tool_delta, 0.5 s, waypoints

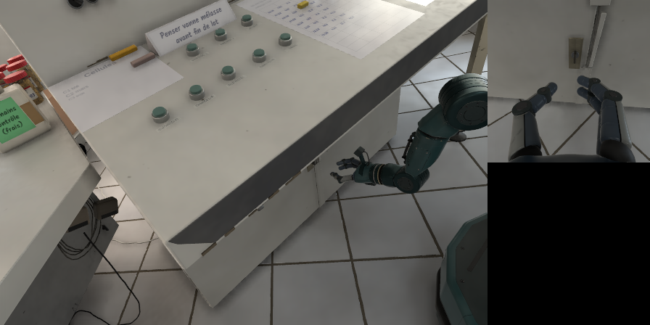R 146 667 697, -66 32 68, 70 -4 71, 27, tips 0 -24 122, 10 18 123, -10 18 123. Camera 1025, -16 62 77, 97 25 0

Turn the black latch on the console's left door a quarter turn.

R498512531491497508492t500506500i500499500m500499500
